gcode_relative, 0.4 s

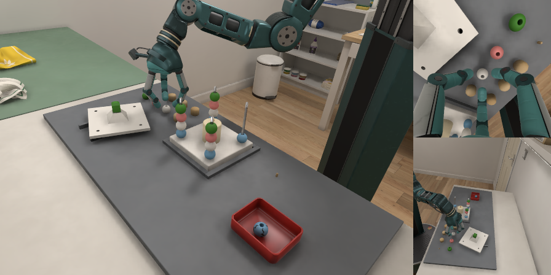R 534 98 55, 0 0 -100, -74 -68 0, 39, tips 0 -27 152, 25 14 153, -24 14 152. Base. Camera 425 835 429, -1 -83 -56, -100 -2 5

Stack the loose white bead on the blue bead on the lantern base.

G91 G1 X0.0 Y0.2 Z-16.2 A0.0 B0.1 C0.0 S23.2
M100 (thumb) 0.0 6.2 -0.5
M100 (index) -7.5 -4.0 -1.0
M100 (middle) 6.0 -3.5 -0.8
